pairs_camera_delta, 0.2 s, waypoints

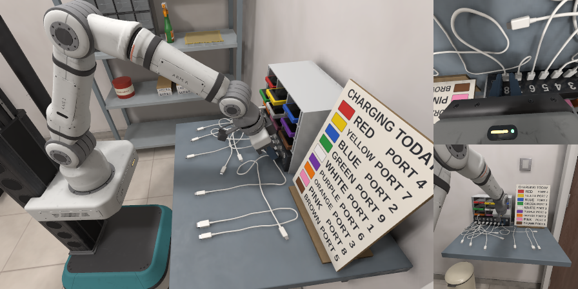R 166 25 671, 54 59 59, -11 -65 75, 15. Camera 508, -5 -75 -66

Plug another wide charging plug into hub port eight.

position x=+8 y=-1 z=+1 rotation rx=+0.1 ry=+0.1 rz=-0.3 grip=-15
